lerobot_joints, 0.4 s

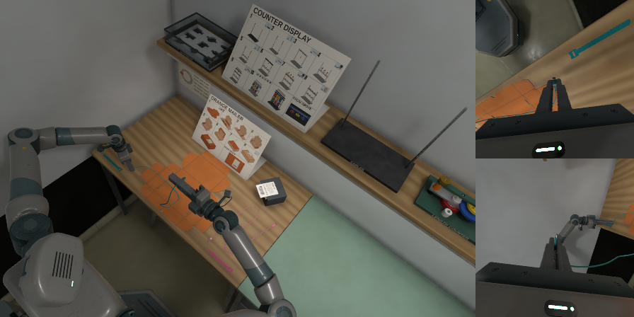R joints 73 39 -69 121 120 -20 -124, 514 84 1295, 0 100 -1, -2 -1 -100, 5. L joints 74 69 -94 94 89 -64 1, 565 478 884, 7 -15 -99, 40 91 -11, 11. Torso joints 791. Base. Camera 137 -395 2308, 49 29 -82, 64 -76 11
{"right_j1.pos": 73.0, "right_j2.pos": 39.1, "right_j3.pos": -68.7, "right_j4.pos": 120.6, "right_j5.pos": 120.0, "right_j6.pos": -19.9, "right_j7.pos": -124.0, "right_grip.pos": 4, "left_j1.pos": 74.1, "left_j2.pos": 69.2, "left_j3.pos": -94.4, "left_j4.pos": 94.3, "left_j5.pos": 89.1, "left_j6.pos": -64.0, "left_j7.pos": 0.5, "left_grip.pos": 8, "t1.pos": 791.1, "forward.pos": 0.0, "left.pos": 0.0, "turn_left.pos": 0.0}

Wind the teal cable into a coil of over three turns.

{"right_j1.pos": 83.6, "right_j2.pos": 41.9, "right_j3.pos": -63.6, "right_j4.pos": 118.7, "right_j5.pos": 127.6, "right_j6.pos": -25.4, "right_j7.pos": -116.5, "right_grip.pos": 0, "left_j1.pos": 67.3, "left_j2.pos": 69.5, "left_j3.pos": -89.9, "left_j4.pos": 96.3, "left_j5.pos": 105.8, "left_j6.pos": -53.7, "left_j7.pos": -35.9, "left_grip.pos": 0, "t1.pos": 789.5, "forward.pos": 0.0, "left.pos": 0.0, "turn_left.pos": 0.0}
